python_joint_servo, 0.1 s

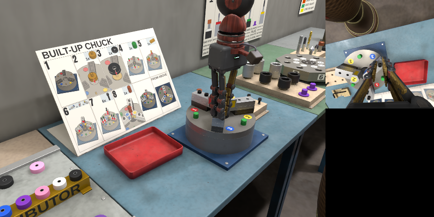R joints -39 3 37 105 0 35 36, 388 291 151, 0 0 -100, -4 100 0, 17. Torso joints 205. Camera -93 780 507, 75 -47 -47, -53 -85 1
arm.servo_j([-0.679, 0.048, 0.641, 1.840, 0.007, 0.610, 0.631])
arm.gripper.move(0.017)
torso.move(0.205)

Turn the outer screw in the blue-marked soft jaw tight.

arm.servo_j([-0.674, 0.049, 0.640, 1.838, 0.003, 0.614, 0.060])
